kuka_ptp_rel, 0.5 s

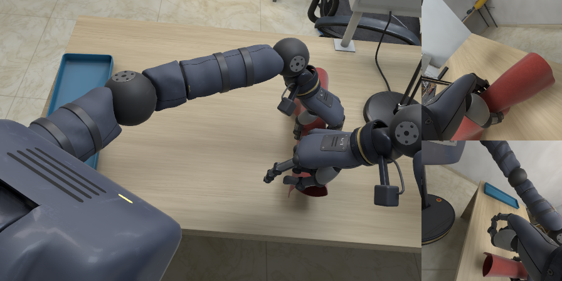R joints 87 50 -72 105 118 -79 -44, 455 -136 193, 0 0 -100, -17 99 0, 0, tips 33 78 94, 29 110 121, 5 40 64, -10 38 58, -22 37 55. L joints 80 -2 -73 41 92 -64 -38, 653 -104 80, 0 0 -100, -26 97 0, 37, tips 18 -11 124, 21 -65 126, 3 -60 127, -13 -63 123, -28 -75 109. Torso joints 575. Camera 30 -152 821, 53 26 -81, 52 -85 7

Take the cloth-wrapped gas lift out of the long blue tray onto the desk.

R: PTP_REL {A1 -0.04, A2 -0.02, A3 -0.04, A4 0.05, A5 -0.07, A6 0.07, A7 0.02}
L: PTP_REL {A1 -3.13, A2 4.11, A3 -2.21, A4 6.65, A5 -2.09, A6 3.87, A7 4.90}
L: GRIP(21.6)
L: SET_little({little_x 0.6, little_y 1.1, little_z 0.0})
